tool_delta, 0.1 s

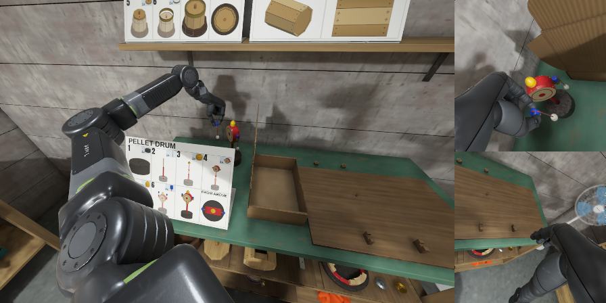R 441 321 46, 0 100 0, 74 0 67, 96, tips 15 -12 123, 21 106 124, 4 106 125, -13 107 122, -28 104 102. L -51 337 617, -2 100 1, -84 -1 -53, 3, tips 16 -33 124, 17 -57 126, 7 -45 63, -10 -43 56, -22 -42 51. Base. Head 48 38. Camera 598, -1 63 78, 100 2 0

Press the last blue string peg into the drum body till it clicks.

R500500500t500500500 L466479527501501502497t502487496i502512495m500500500r500501500l500500500 B500500500 E500500
